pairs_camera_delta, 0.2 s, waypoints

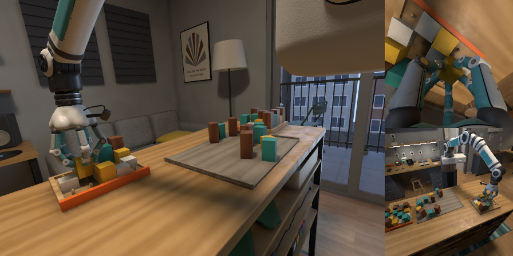R -306 86 501, 9 98 19, -89 17 -43, 37, tips 0 -27 146, 28 -9 146, 16 21 145, -16 21 145, -25 -8 145. Base. Camera 257, -8 -97 -22

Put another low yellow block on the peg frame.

position x=+2 y=+21 z=+5 rotation rx=+1.0 ry=-0.2 rz=+0.4 grip=-15 thumb thumb_x=+0 thumb_y=+9 thumb_z=-4 index index_x=-15 index_y=+6 index_z=-7 middle middle_x=-7 middle_y=-9 middle_z=-5 ring ring_x=+10 ring_y=-3 ring_z=-4 little little_x=+10 little_y=-4 little_z=-3 | base forward=+0 left=+0 turn_left=+0.0
